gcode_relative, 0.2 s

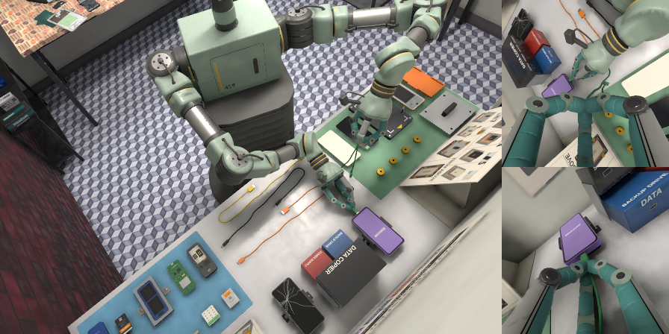R 532 200 833, 91 27 -31, -15 -48 -86, 0, tips 0 -4 147, 6 6 149, -7 5 149. L 425 255 1014, 31 -39 -87, -94 -25 -22, 0, tips 0 6 134, 5 -4 135, -7 -5 134. Base. Camera 871 -105 1873, -49 4 -87, 30 95 -12

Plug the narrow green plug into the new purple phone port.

T1 G91 G1 X0.0 Y0.0 Z0.0 A0.0 B0.0 C0.0 S12.0
T1 M100 (thumb) 0.0 3.1 -2.0
T1 M100 (index) -3.1 -1.7 -2.8
T1 M100 (middle) 3.0 -1.8 -2.9
T2 G91 G1 X0.0 Y0.0 Z0.0 A0.0 B0.0 C0.0 S3.4
